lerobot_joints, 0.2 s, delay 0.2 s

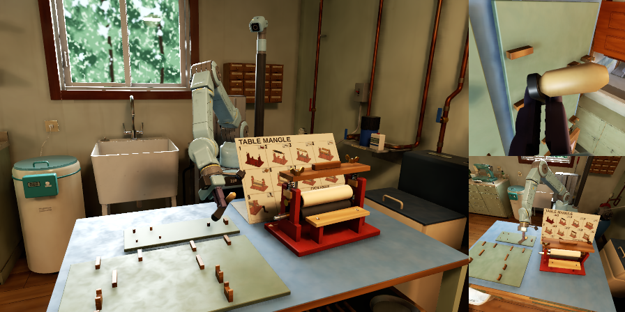R joints 42 46 17 100 90 19 -56, 655 -252 110, 71 10 -69, 65 26 71, 6. Torso joints 575. Base. Camera 1434 -496 454, -91 33 -23, 34 94 1
{"j1.pos": 42.3, "j2.pos": 46.3, "j3.pos": 17.2, "j4.pos": 100.1, "j5.pos": 90.0, "j6.pos": 19.2, "j7.pos": -56.2, "grip.pos": 8, "t1.pos": 575.2, "forward.pos": 0.0, "left.pos": 0.0, "turn_left.pos": 0.0}

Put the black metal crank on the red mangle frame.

{"j1.pos": 42.1, "j2.pos": 47.3, "j3.pos": 19.1, "j4.pos": 99.1, "j5.pos": 101.4, "j6.pos": 18.9, "j7.pos": -36.3, "grip.pos": 0, "t1.pos": 575.1, "forward.pos": 0.0, "left.pos": 0.1, "turn_left.pos": 0.0}
